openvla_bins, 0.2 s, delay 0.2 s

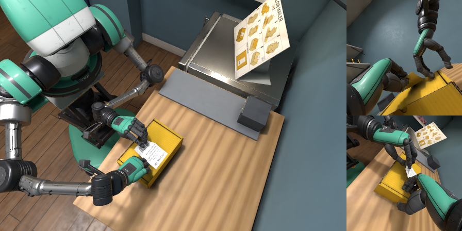R -147 207 765, -6 48 88, 59 -69 42, 38, tips 15 20 124, 21 74 125, 4 73 125, -13 75 122, -28 77 109. L -118 106 786, 72 65 24, -45 17 88, 0, tips 16 -42 123, 22 -51 126, 3 -52 125, -12 -43 119, -27 -48 109. Base. Camera 1724, 6 -48 -87

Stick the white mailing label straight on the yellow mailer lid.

128 128 128 128 128 128 107 128 128 128 128 127 128 128 128 128 128 128 128 128 128 128 133 125 116 128 128 128 0 128 128 128 128 128 128 128 128 128 128 128 128 128 128 128 128 128 128
